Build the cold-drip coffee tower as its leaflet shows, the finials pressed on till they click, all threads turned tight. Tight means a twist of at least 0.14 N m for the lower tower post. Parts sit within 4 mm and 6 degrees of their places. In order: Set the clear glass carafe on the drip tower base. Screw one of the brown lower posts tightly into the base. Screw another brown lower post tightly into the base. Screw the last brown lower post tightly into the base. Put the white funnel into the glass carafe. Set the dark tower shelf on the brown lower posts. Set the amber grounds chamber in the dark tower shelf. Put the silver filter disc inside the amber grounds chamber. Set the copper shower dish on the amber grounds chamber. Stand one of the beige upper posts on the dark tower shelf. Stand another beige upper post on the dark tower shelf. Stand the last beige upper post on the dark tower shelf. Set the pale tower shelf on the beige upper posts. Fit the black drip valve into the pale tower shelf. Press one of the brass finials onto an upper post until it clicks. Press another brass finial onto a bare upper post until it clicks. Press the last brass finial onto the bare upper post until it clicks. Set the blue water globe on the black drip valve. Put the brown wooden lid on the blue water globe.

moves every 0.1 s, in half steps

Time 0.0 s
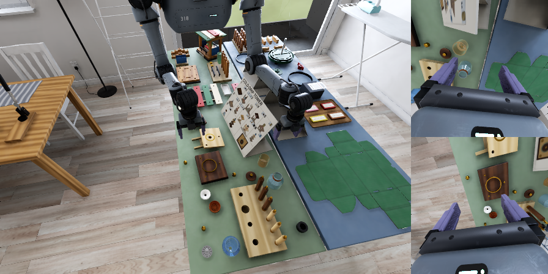C552 R478677389500600500598500519094e441645469 L592690395500600500598500519094e560641480

hold
B504500494
B516501480
B530501463
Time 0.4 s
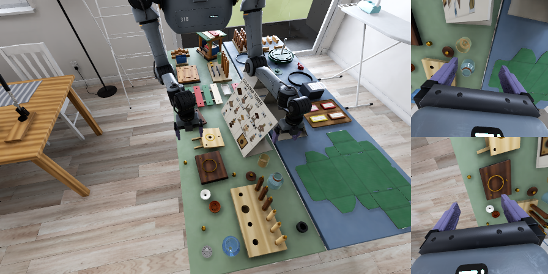C552 R474677386500600500599500514094e441645467 L588690387500600500599500515094e560641476

B541501449
B546500442
B545500443
B538500452
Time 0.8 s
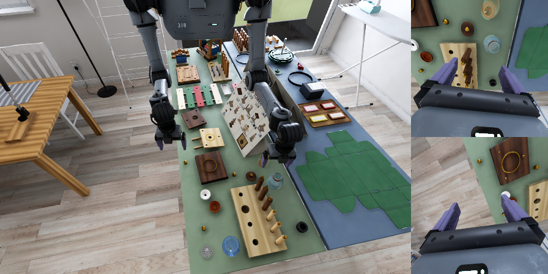C552 R455676369500600500600500497094e437645456 L567690351500600500600500497094e556641445

B526501466
B512501484
hold
hold
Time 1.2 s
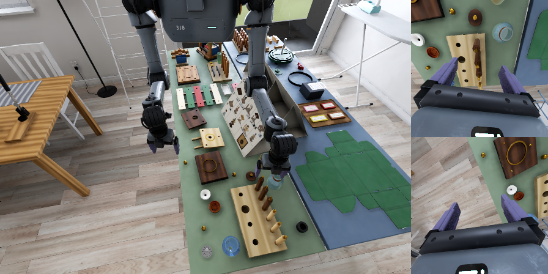C552 R450677366500600500600500493094e435645452 L562690343500600500600500493094e553641433

hold
hold
hold
L520502490500506500470
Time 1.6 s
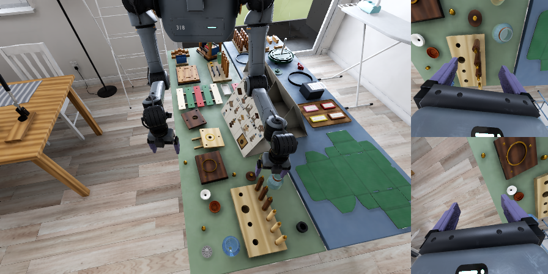C552 R450677367500600500600500493094e435645453 L562690343500600500600500492094e553641434

L544506480500514500500
L576522473500526500500
L595544479500538500500
L582564526500546500500
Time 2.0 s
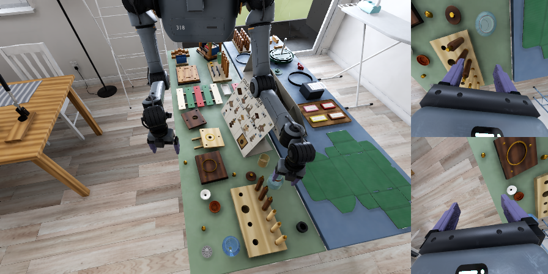C552 R450677366500600500600500493094e435645453 L579697339500600500595500470064e559637427

L555580573498548501500
L524590593498540501500
L505580580499528498500
L497558548499516498500
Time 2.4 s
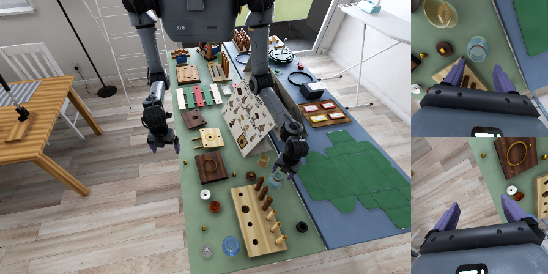C552 R450677367500600500600500493094e435645453 L584715357500600500584500445064e561643441

L498536519
L500516504
hold
hold
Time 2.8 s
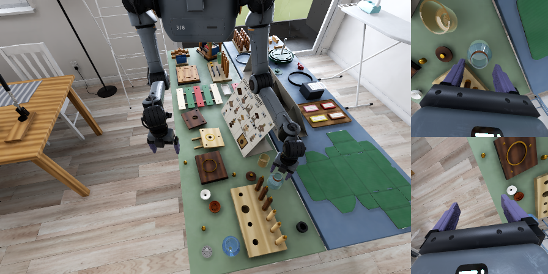C552 R450677366500600500600500493094e435645453 L584718358500600500583500444064e561644444

hold
L500508500
L501520502
L502534504
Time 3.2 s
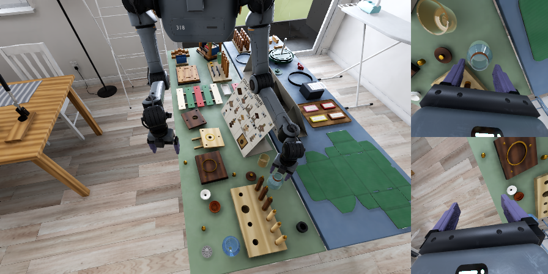C552 R450677366500600500600500493094e435645453 L584721359500600500583500444064e561644443

L501542502
L501534502
L502522499
hold
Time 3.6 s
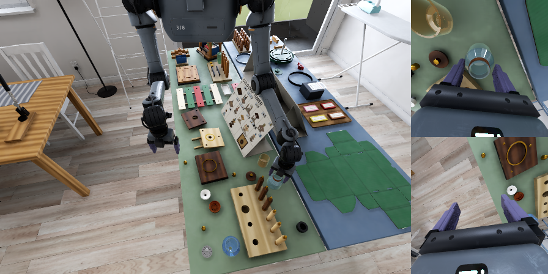C552 R450677366500600500600500493094e435645453 L584728359500600500583500444064e563643441

L499502498
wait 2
L500500500500500500460
L500500500501500502460
L500500500501500502460
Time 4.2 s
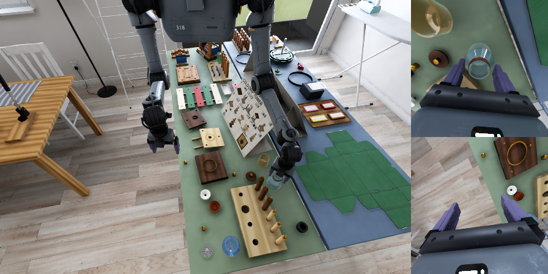C552 R450677366500600500600500493094e435645453 L584728359499600500583501444059e563643441

L500500500
L499500503500500500460
L501500502500500500490
L500500500500500500490
L500500500500500500490
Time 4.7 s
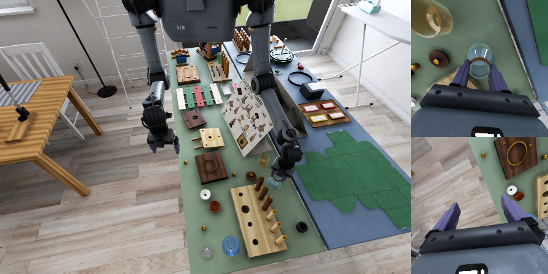C552 R450677366500600500600500493094e435645453 L584728359500600500583500444043e563643441

hold
hold
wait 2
L498488501500502500500
L492472502
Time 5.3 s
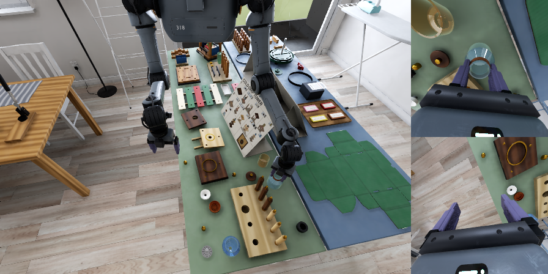C552 R450677366500600500600500493094e435645453 L583726359500600500583500444043e563643442

L473452504500506500500
L454438512500512500500
L431446519500516500500
L411464524500520500500
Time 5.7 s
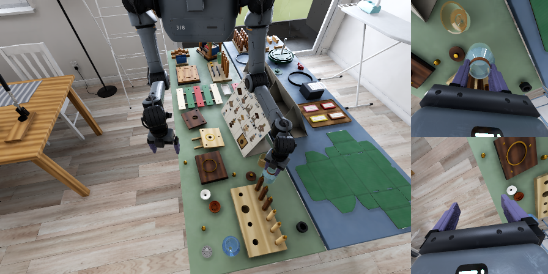C552 R450677366500600500600500493094e435645453 L571714362500600500577500436043e557646449

L397484527500524500500
L394496529500526500500
L394500531500528500500
L394500529501530502500
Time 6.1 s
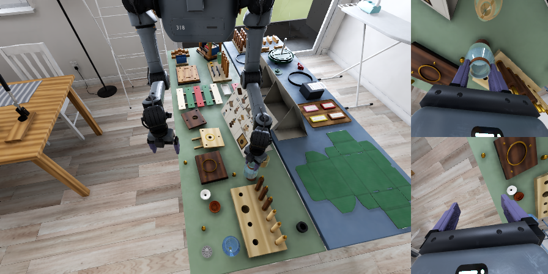C552 R450677366500600500600500493094e435645453 L548713369500600500562500421043e551648457

L392500530501532502500
L391500528500532500500
L392500530500530500500
L394498529501530502500
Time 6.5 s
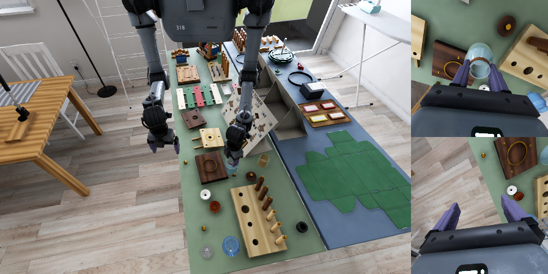C552 R450677366500600500600500493094e435645453 L523713376500600500541500409043e549648461

L394500529501528502500
L395500528500524500500
L410498525500520500500
L429498520501518502500
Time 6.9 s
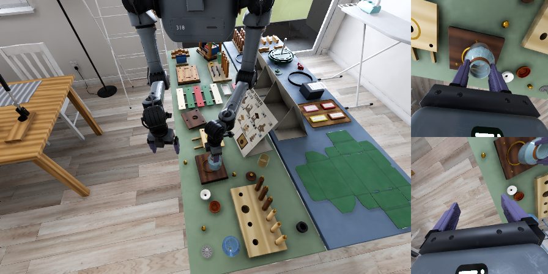C552 R450677366500600500600500493094e435645453 L502713382500600500524500403043e546648459

L451502513501512502500
L472504507500506500500
L489510501
L497516499
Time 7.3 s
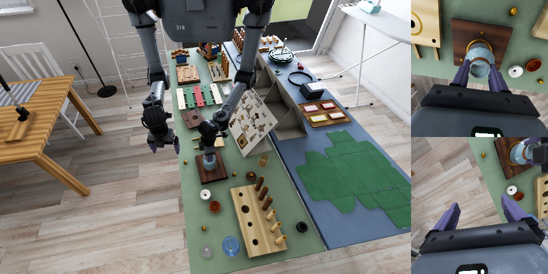C552 R450677366500600500600500493094e435645453 L496715383500600500520500402043e544648458

L501512502
hold
hold
hold
L500502500
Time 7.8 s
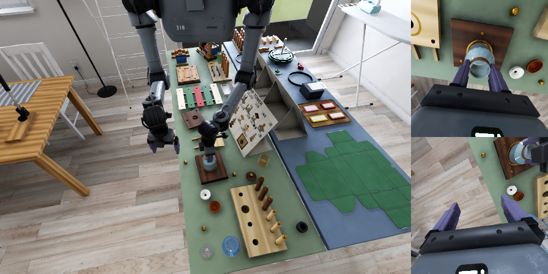C552 R450677366500600500600500493094e435645453 L496716383500600500520500402043e545648457

L500506500499502503500
L500510500
L500512500
L499510498
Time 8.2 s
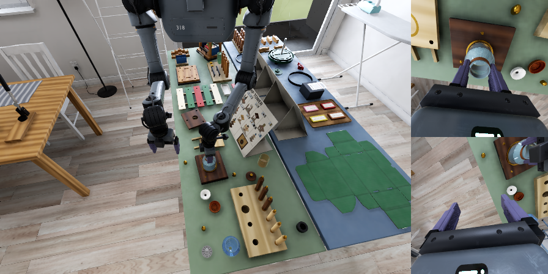C552 R450677366500600500600500493094e435645453 L496719383499600500519500402043e545648457

L499508498
L500510500
L500510500
L500510500
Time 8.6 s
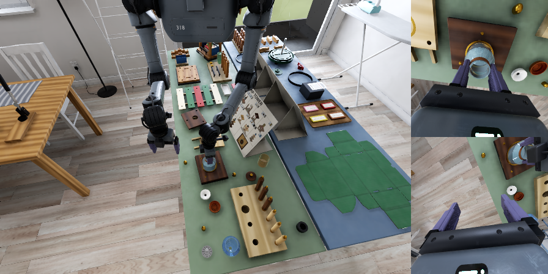C552 R450677366500600500600500493094e435645453 L496721383499600500519500402043e545648456

L500506500
hold
hold
L500500500
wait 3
L500500500500500500517
hold
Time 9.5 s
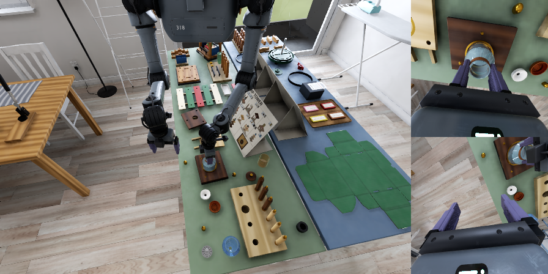C552 R450677366500600500600500493094e435645453 L496721383499600500519500402043e545648456

hold
hold
hold
hold
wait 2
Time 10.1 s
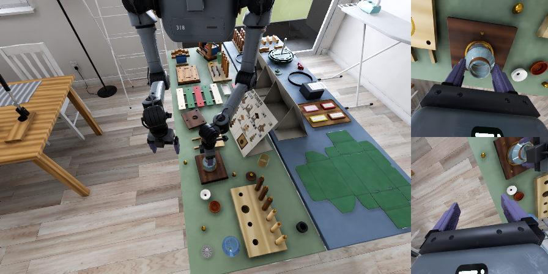C552 R450677366500600500600500493094e435645453 L496721383499600500519500402060e545648456

L501490502
L503474501
L509450496498496501500
L519430488496492502500
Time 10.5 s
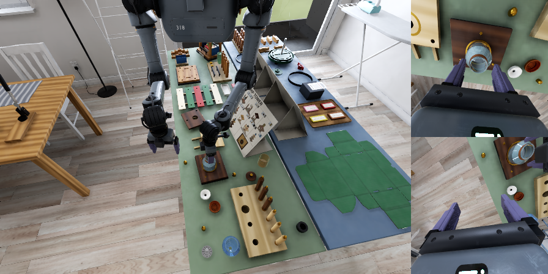C552 R450677366500600500600500493094e435645453 L498713382498600499521499402060e545648458

L536416478491488504500
L555412466487484506500
L575412453483480506500
L588410443481476507500
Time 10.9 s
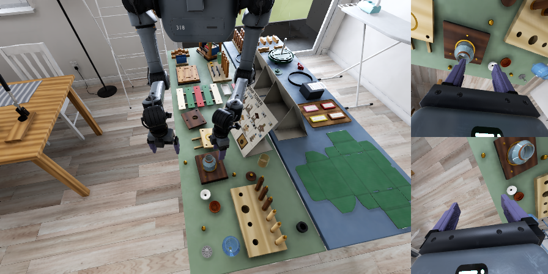C552 R450677366500600500600500493094e435645453 L511693374494599487534490407060e544649464

L597410440479474506500
L597410440478474504500
L597410440478474504500
L596408441479474502500
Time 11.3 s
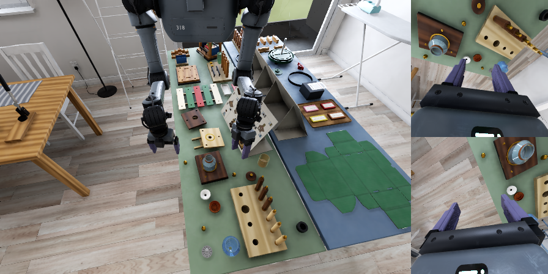C552 R450677366500600500600500493094e435645453 L533673361494595470553477418060e541648463

L584412449480478501500
L571420458482482500500
L548442471488486499500
L529462481493490499500
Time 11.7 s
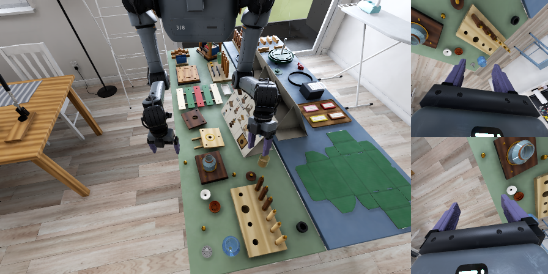C552 R450677366500600500600500493094e435645453 L547658353498591459562469428060e540647456

L513482491
hold
hold
hold
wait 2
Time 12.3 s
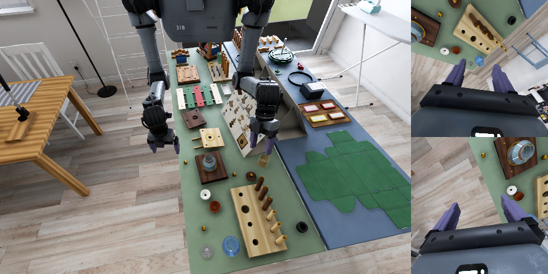C552 R450677366500600500600500493094e435645453 L548656352499591458563468429060e541647454

B503506504
B508517512
B514530521
B519540528
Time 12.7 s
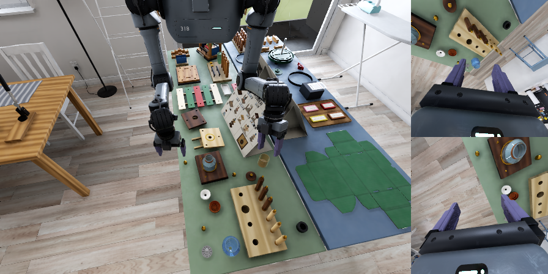C552 R460677362500600500600500496094e443645447 L559657351500591458566468432060e549647453

B522548533
B524553536
B525555538
B525554538
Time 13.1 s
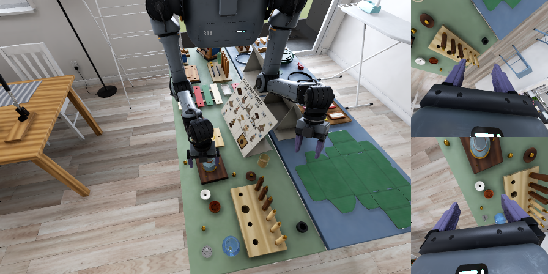C552 R497677347500600500600500508094e470645431 L596656347505591458573468439060e574647448

B523551535
B520544530
B516535525
B512524518
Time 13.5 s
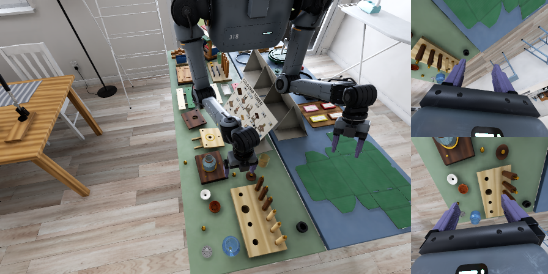C552 R530677339500600500599500517094e495645419 L628656348509591459578468447060e597647446

B507513509
hold
hold
hold
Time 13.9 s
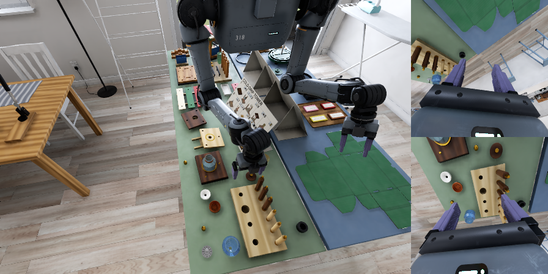C552 R535677337500600500598500519094e499645417 L633656348509591459579468448060e601647446

hold
hold
hold
R509500504500500500460
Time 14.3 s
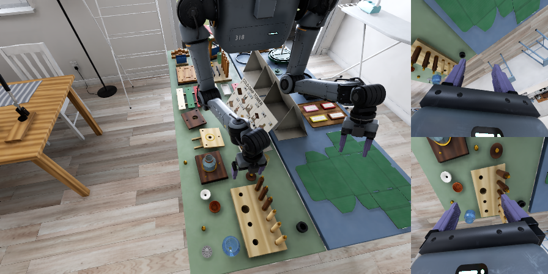C552 R535677337500600500598500519094e499645417 L633656348510591459579468448060e601647446

R522500510500500500460
R543504518500500500460
R560510524
R572528530
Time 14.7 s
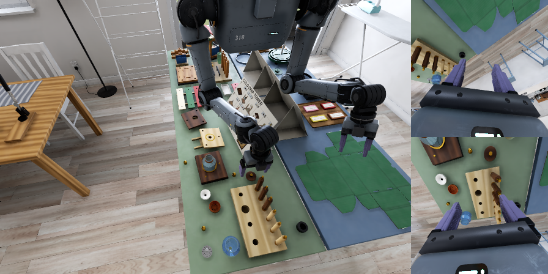C552 R544678341500600500598500519080e500644417 L633656348510591459579468448060e601647446

R574548531500500500462
R561566526
R543572518
R522556510
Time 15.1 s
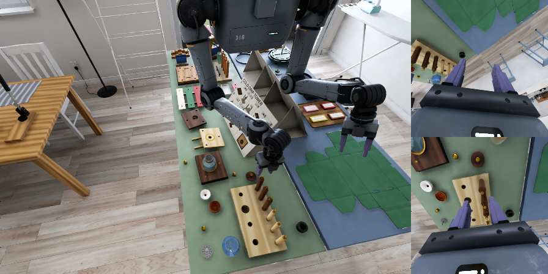C552 R557691347499600500598501519042e502644418 L633656348510591459579468448060e601647446

R507534505
R500516500
hold
R500500500
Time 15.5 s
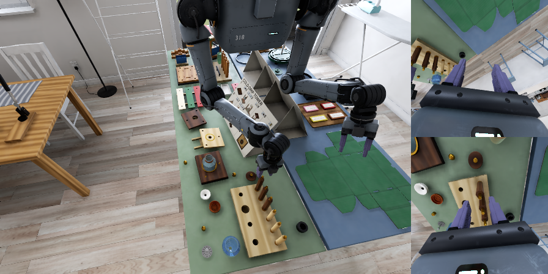C552 R558696347500600500598500519042e502644418 L633656348510591459579468448060e601647446

hold
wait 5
R500506500
R500516502
R500530502
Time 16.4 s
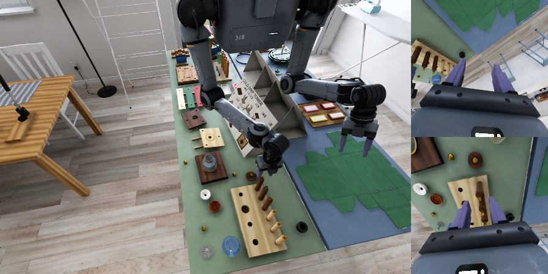C552 R558698347500600500598500519042e502644418 L633656348510591459579468448060e601647446

R500542502
R500548500
R500550500
R500548500
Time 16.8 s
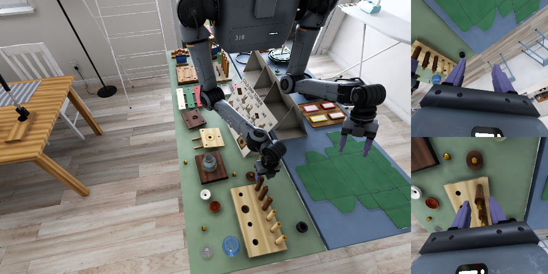C552 R558708348499600500598501519042e501644417 L633656348510591459579468448060e601647446

R498544500
R500532500500500498500
R500520500
R500508500
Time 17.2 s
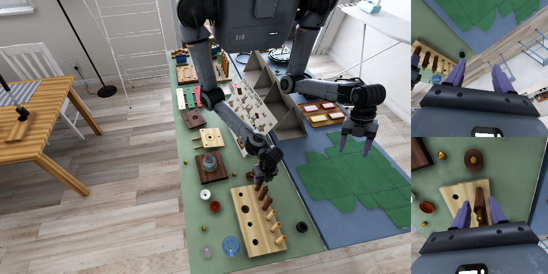C552 R558715348500600500598500519042e502644416 L633656348510591459579468448060e601647446

R500502500
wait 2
R500500500500500500460
R500500500500500500460
R500500500500500500460
hold
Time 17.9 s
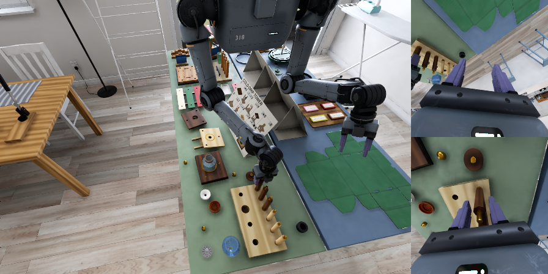C552 R558716348500600500598500519034e502644416 L633656348510591459579468448060e601647446

hold
R500500500500500500473
hold
hold
R500488500
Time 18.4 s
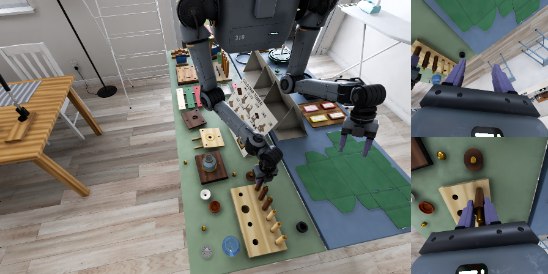C552 R558716348500600500598500519024e502644416 L633656348510591459579468448060e601647446

R500472500
R500450500
R500428500
R498416500502502502500
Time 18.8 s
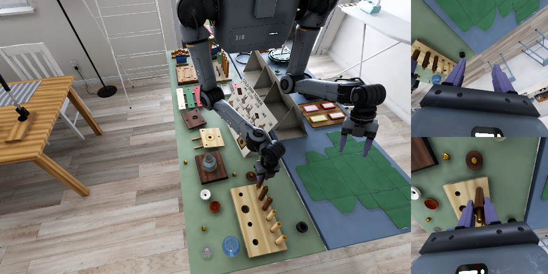C552 R558705348501600500598500519024e501644418 L633656348510591459579468448060e601647446

R495414503502504502500
R480416512500506500500
R464424524500510500500
R442446537500512502500
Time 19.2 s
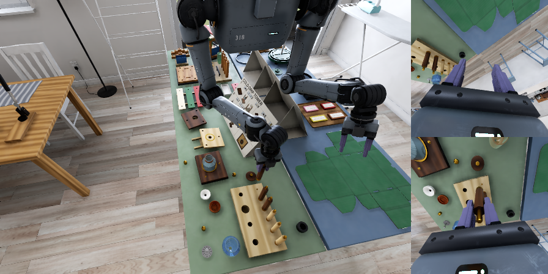C552 R554686351500600500599500514024e500646422 L633656348509591459579468448060e601647446

R426466546500512502500
R413484555502514500500
R410496560502516500500
R408502560500518502500e448506582
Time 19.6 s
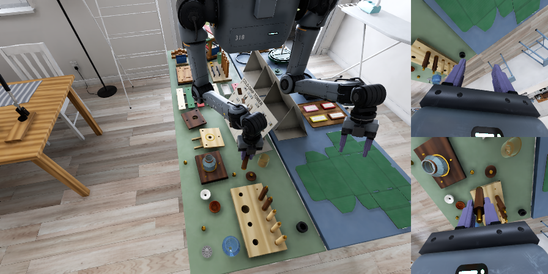C552 R536682362501600500600499503024e489649436 L633656348509591459579468448060e601647446

R406502560500518502500e450500584
R406500560500518502500
R406500560500518502500
R408500560500516500500
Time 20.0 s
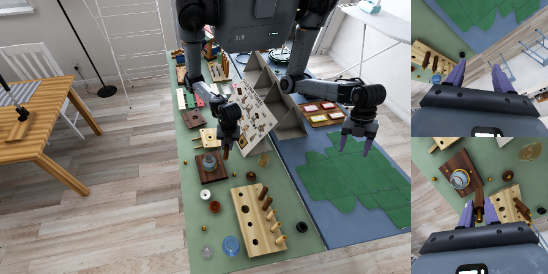C552 R515682376500600500599500489024e478647456 L633656348509591459579468448060e601647446

R408500560500516500500
R410500560500516502500
R412504557500516502500
R422516549500514502500
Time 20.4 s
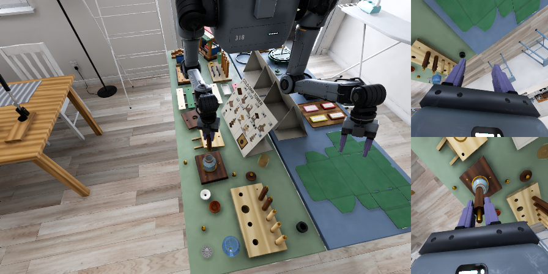C552 R495682389500600500597500477024e475640476 L633656348509591459579468448060e601647446

R439532539500512502500
R459556527500512500500
R475576517500510500500
R489582508
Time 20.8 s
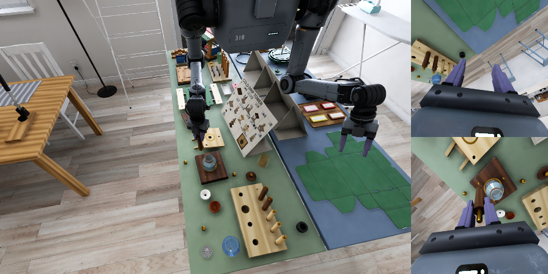C552 R485694396500600500595500468024e481635486 L633656349510591459579468448060e601647446

R496576503500502500500
R500554500500502500500
R502534500
R500516500
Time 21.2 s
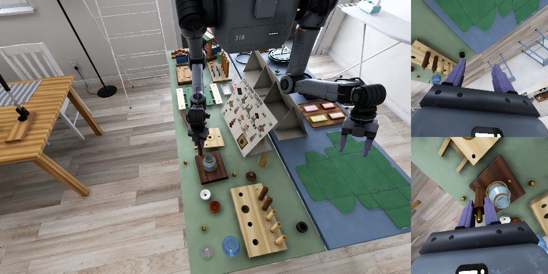C552 R484707396500600500594500467024e482636485 L633656348510591459579468448060e601647446

hold
hold
R500502498
R500506498
